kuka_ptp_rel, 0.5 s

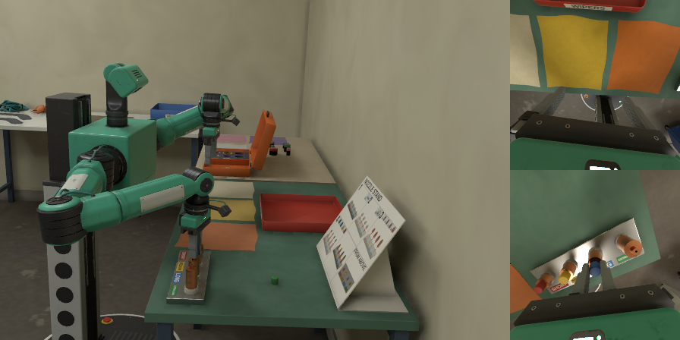R joints 86 81 -79 129 -86 96 -121, 413 -380 100, -1 0 -100, -18 -98 0, 20. L joints 112 50 -79 135 -60 99 -92, 351 181 239, 0 0 -100, 0 -100 0, 110. Torso joints 513. Base. Camera 684 -1715 713, -8 96 -26, 99 10 5

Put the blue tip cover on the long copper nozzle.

R: PTP_REL {A1 -1.32, A2 0.15, A3 -0.74, A4 0.04, A5 -1.42, A6 -1.45, A7 -0.22}
R: GRIP(15.4)
L: PTP_REL {A1 -0.02, A2 -0.06, A3 -0.03, A4 -0.07, A5 -0.03, A6 0.01, A7 -0.02}
